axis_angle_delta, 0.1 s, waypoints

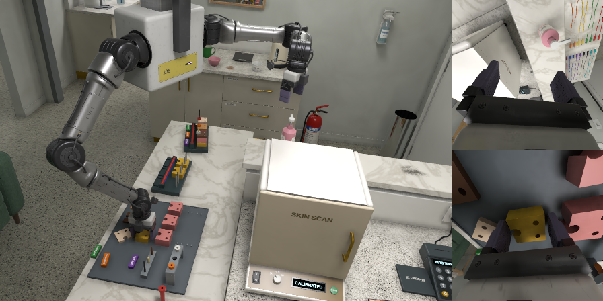R 208 -328 31, 0 0 -100, 87 49 0, 68. L 485 209 560, 0 0 -100, 0 100 0, 94. Base. Camera 1034 -961 1134, -48 68 -56, 78 62 7

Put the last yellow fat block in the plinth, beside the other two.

right position: 0.0 0.0 0.0; rotation: 0.83 0.18 0.53 0.3; gripper: 4.5
base: 0.0 0.0 0.0
